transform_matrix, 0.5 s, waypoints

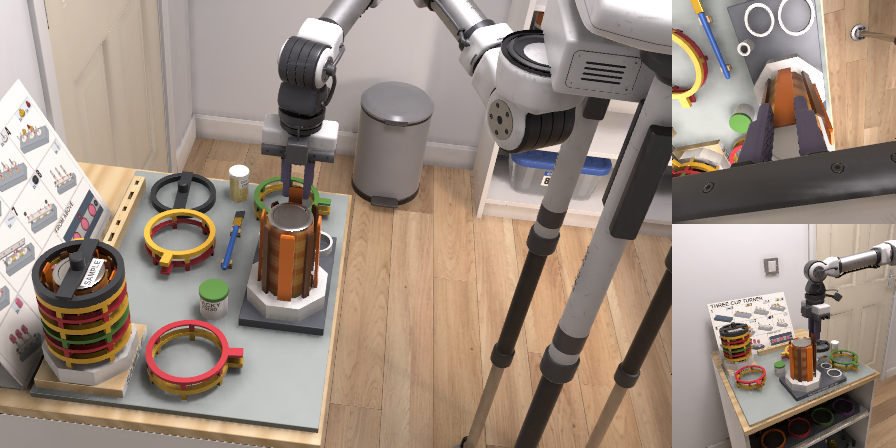R 580 60 214, 0 1 -100, -100 -2 0, 21. Base. Camera 470 1077 1005, 3 -77 -64, -99 -11 8
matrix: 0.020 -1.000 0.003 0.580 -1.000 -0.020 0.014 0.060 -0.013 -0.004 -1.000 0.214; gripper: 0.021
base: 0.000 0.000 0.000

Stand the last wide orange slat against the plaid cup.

matrix: 0.025 -1.000 0.000 0.580 -1.000 -0.025 0.016 0.060 -0.016 0.000 -1.000 0.202; gripper: 0.000
base: 0.000 0.000 0.001
